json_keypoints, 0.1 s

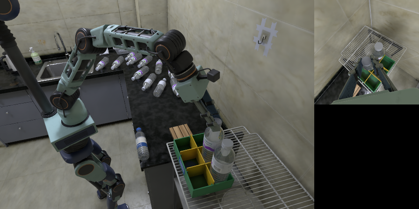R 389 -621 505, 29 -46 -84, -87 -50 -2, 30. Base. Camera 17 -870 941, 40 65 -65, 82 -57 -6
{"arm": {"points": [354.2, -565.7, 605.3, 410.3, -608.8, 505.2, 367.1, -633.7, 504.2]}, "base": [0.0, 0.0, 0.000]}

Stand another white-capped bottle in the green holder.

{"arm": {"points": [353.9, -563.6, 590.2, 407.9, -607.8, 490.0, 368.6, -630.5, 489.1]}}
